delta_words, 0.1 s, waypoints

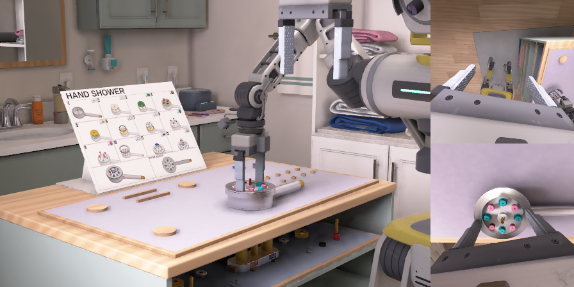R 84 373 1562, 0 100 0, 48 0 88, 96. L 146 65 997, 0 100 0, -55 0 84, 110. Base. Camera 442, 0 18 98, 100 0 0

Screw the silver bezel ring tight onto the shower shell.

R right 1 down 9 cw 52 open 1 L left 2 up 1 away 1 tipaway 0 B500500500
